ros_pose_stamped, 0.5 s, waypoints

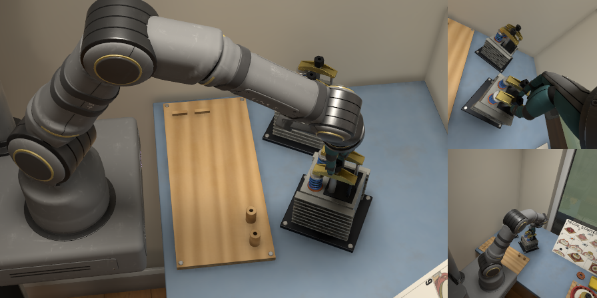R 503 2 169, -8 -10 -99, 63 76 -13, 13, tips 13 21 104, 12 58 106, 5 37 62. Base. Camera 230 -694 1071, 8 64 -77, 99 -12 0
pose: {position: {x: 0.5028, y: 0.0022, z: 0.1687}, orientation: {x: -0.338, y: -0.939, z: 0.062, w: 0.019}}
gripper: {position: 0.0132}
thumb: {thumb_x: 0.0128, thumb_y: 0.0214, thumb_z: 0.1041}
index: {index_x: 0.0123, index_y: 0.0580, index_z: 0.1059}
middle: {middle_x: 0.0051, middle_y: 0.0366, middle_z: 0.0624}
base: {forward: 0.0000, left: 0.0000, turn_left: 0.000}

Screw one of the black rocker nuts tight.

pose: {position: {x: 0.5033, y: 0.0020, z: 0.1693}, orientation: {x: 0.269, y: -0.961, z: 0.061, w: -0.018}}
gripper: {position: 0.0131}
thumb: {thumb_x: 0.0129, thumb_y: 0.0212, thumb_z: 0.1041}
index: {index_x: 0.0120, index_y: 0.0575, index_z: 0.1050}
middle: {middle_x: 0.0050, middle_y: 0.0367, middle_z: 0.0629}
base: {forward: 0.0000, left: -0.0001, turn_left: 0.000}
